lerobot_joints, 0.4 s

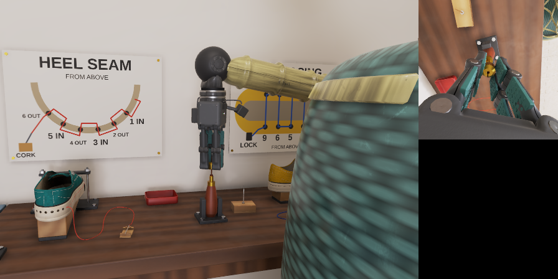R joints 102 21 100 111 105 100 -149, 580 94 150, 1 -1 -100, -87 50 -1, 18. Torso joints 416. Camera -180 319 315, 95 -27 -14, -27 -96 2
{"j1.pos": 101.9, "j2.pos": 21.3, "j3.pos": 100.2, "j4.pos": 110.5, "j5.pos": 105.3, "j6.pos": 99.8, "j7.pos": -148.8, "grip.pos": 16, "t1.pos": 416.4}

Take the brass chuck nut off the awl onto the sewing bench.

{"j1.pos": 108.4, "j2.pos": 20.7, "j3.pos": 98.9, "j4.pos": 108.1, "j5.pos": 111.3, "j6.pos": 99.3, "j7.pos": -142.0, "grip.pos": 8, "t1.pos": 416.1}
